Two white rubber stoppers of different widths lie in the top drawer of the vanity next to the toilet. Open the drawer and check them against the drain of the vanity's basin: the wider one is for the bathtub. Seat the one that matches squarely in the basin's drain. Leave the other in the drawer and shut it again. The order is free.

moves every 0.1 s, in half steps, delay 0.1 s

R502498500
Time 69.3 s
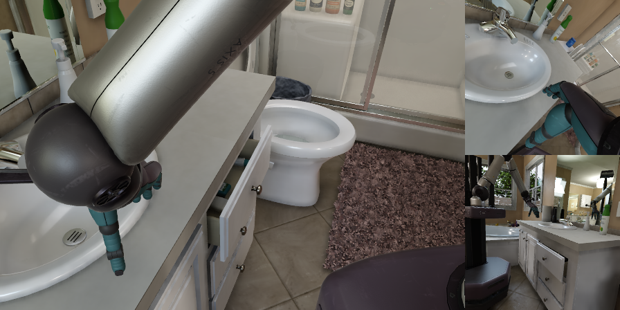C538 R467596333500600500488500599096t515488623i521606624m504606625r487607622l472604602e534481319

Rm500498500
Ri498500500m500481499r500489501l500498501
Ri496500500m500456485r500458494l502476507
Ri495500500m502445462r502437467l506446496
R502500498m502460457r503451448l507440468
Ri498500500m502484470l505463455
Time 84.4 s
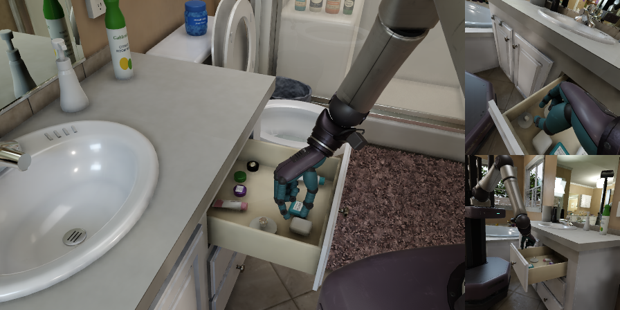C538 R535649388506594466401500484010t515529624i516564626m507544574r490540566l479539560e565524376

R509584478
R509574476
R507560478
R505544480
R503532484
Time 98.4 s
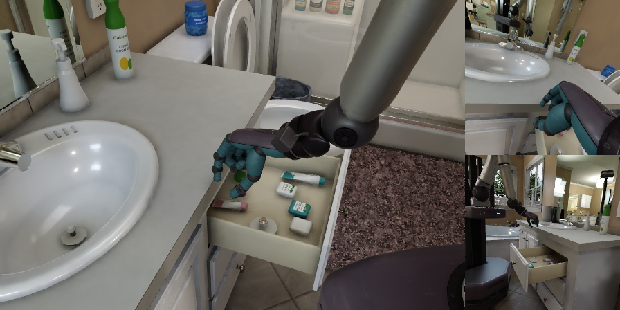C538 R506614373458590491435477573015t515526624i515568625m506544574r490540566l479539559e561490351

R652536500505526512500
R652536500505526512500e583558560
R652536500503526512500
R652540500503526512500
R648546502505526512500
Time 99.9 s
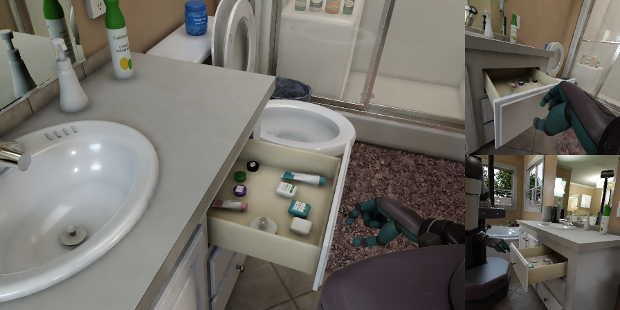C538 R564651379443579522480461590015t515526624i515568625m506544574r490540566l479539559e606541373

hold
hold
R492500502t500505500i500496500
R484500505
R470498508t500505500i500495500
R459498514t500504500i501495500
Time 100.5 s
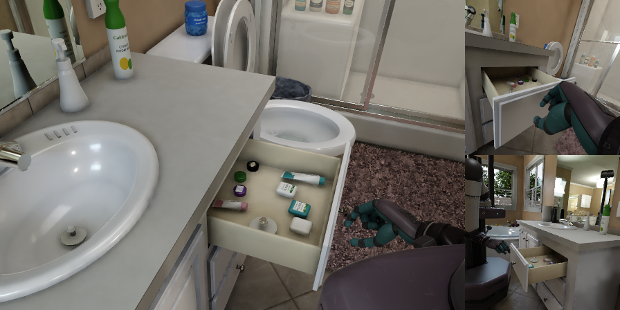C538 R563651380443579522480461590009t515530624i515565625m506544574r490540566l479539559e606541374

R449498517t500504500i501495500
R439498523t500504500i501495500
R423500526t500504500i500497501
R404500531t500504500i500497501
R392500536t499505500i500496500
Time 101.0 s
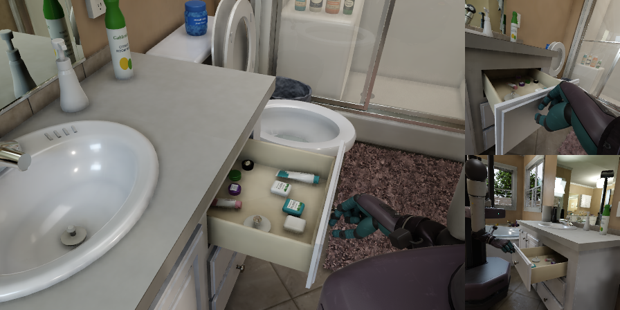C538 R553651384443579522481461590000t515536624i516556625m506544574r490540566l479539559e599541376

R384500540t500505500i501496500
R380500542t500505500
R378500542t501505498i501497499e421500518
R378500542t500507498i500496499m501500498r500500498l500501498
R380498542m501500497r500500497
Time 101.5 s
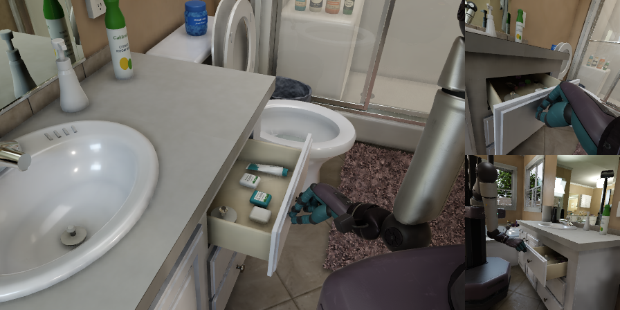C538 R531652392443579522480461590000t515539625i517551625m506544574r490540566l479539559e586541380

R384498538m500500497r500500497l501500497
R392498536t501507498m500500497r500500497l500500498
R408498531t501506499i501499500r500501498l500500499
R425498526m500499500r500501500
R441498521t500505499m500500501r500500501l501500501
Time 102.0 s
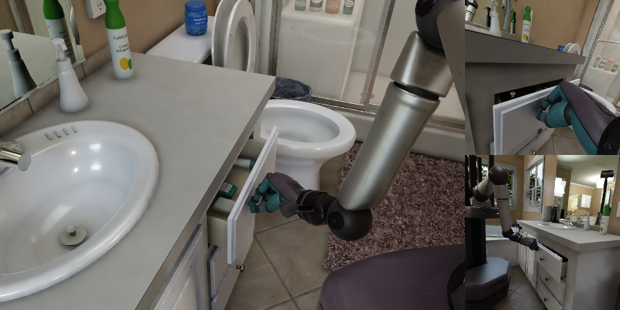C538 R511652400443579522480461590000t515539625i517549625m506544570r490541562l478539556e574542381

R451498517t500505498i500500499m500500502r500500502
R461498514l500500501
R471500510m500500502l500500501
R482498505t500503499i499502500r500499502l500500502
Ri500503501m500500502
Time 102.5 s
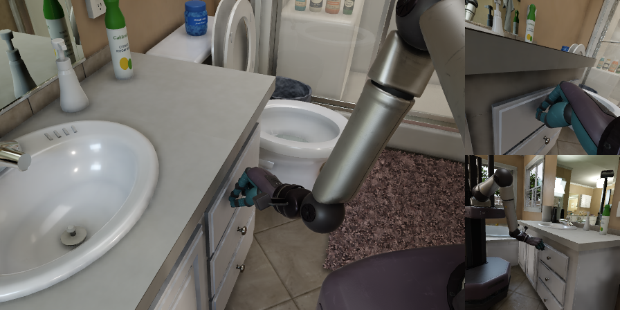C538 R503652403443579522480461590000t514538625i517549625m506543572r490541564l479539558e570542382

hold
Ri500504501
Rt501505498i500502500
R494498500i500503501
Ri500504501
R500498498t500503499i499506501
R510496499t500495500i499513502
R530494498t500487500i498522502r500500501
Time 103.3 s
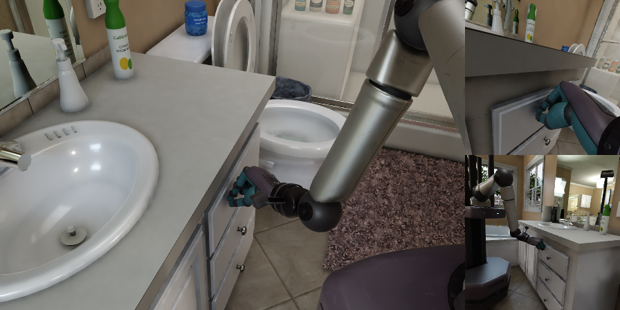C538 R503652404443579522480461590000t514537625i517548625m506543574r490540565l479539559e570542382

R558490497t500485499i498523501
R582488498t500489499i498522498
R596488495t500495500i499509499
R590488495t500499500i499502500
R574490496t501501500i500498500
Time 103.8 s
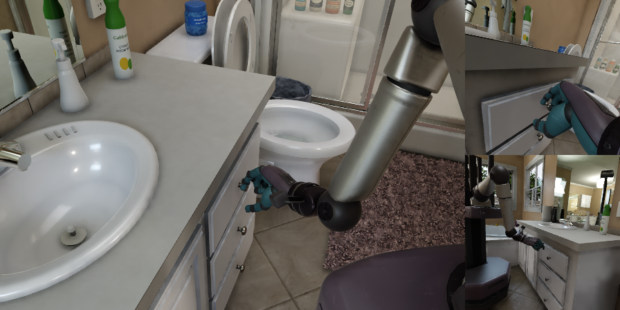C538 R515650403443579522480460590022t514522624i515574625m506543574r490540566l479539559e579539381

R548492497i500497500
R528496497
hold
hold
hold
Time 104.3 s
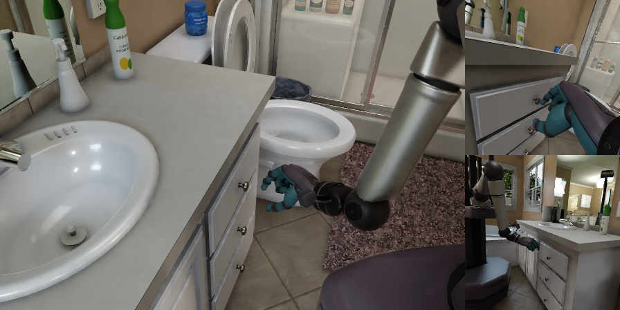C538 R522649402443579522480461590020t515523624i515571626m506543574r490540566l479539559e583537380

hold
Rt500501500
hold
hold
hold
